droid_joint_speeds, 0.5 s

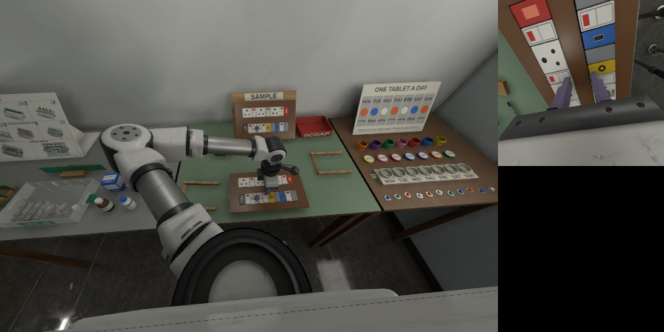R joints -46 97 105 130 94 74 6, 583 -106 54, 0 0 -100, -100 0 0, 36. Torso joints 664. Base. Head -4 53. Camera 244 -6 648, 61 -5 -79, -8 -100 0

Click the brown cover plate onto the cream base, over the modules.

[-0.01, 0.01, -0.02, 0.01, -0.02, 0.01, 0.00, 1.00, 0.000, 0.000, 0.000, 0.000, 0.00, 0.00]
